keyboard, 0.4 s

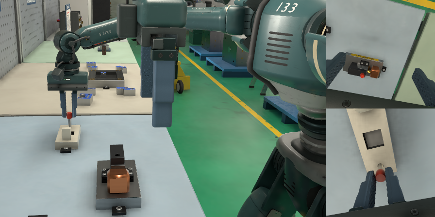R -265 356 1091, 0 100 -1, -99 -1 -14, 17. L -6 129 455, 0 100 0, 16 0 -99, 110. Base. Camera 423, 1 29 96, 100 -3 0

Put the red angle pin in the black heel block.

R> r5 x17
